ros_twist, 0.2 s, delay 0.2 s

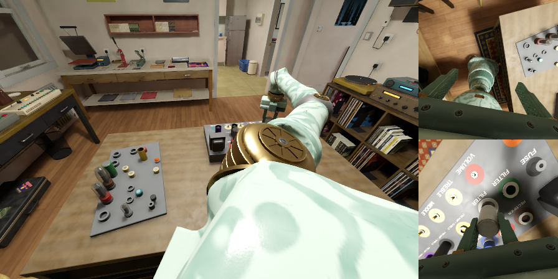R -6 -799 131, 0 0 -100, -100 7 0, 35. L 410 13 376, 0 0 -100, 0 -100 0, 110. Base. Head -72 39. Camera 74 -74 546, 24 -74 -63, -95 -31 0

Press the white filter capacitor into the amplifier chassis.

right_twist: {linear: {x: -0.001, y: -0.004, z: -0.010}, angular: {x: 0.00, y: 0.00, z: 0.00}}
right_gripper: {position: 0.000}
left_twist: {linear: {x: 0.000, y: 0.000, z: 0.000}, angular: {x: 0.00, y: 0.00, z: 0.00}}
left_gripper: {position: 0.110}
cmd_vel: {linear: {x: 0.000, y: 0.000}, angular: {z: 0.00}}
head: {pan: 0.00, tilt: 0.00}
